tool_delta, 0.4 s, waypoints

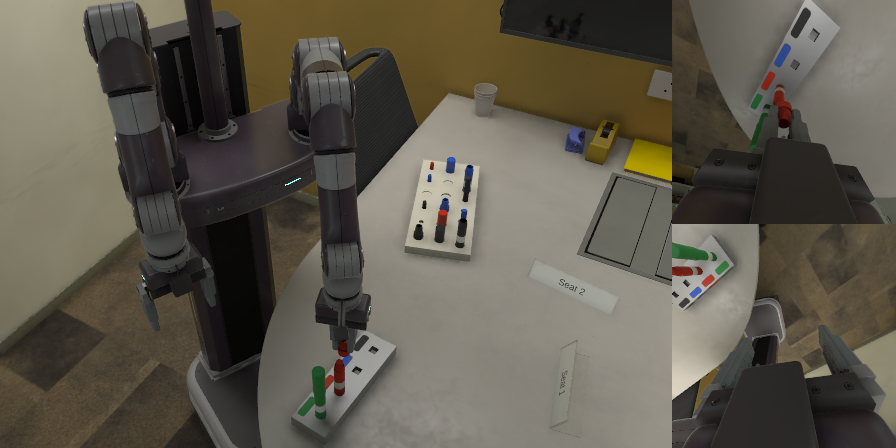R -284 867 775, 0 100 0, -84 0 -54, 94. L 1 1003 809, 1 100 0, 97 -1 -23, 19. Base. Camera 1184, -1 65 76, 100 1 0

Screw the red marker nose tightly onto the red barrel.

R500500500500500500500 L489491509500499495482 B500500500
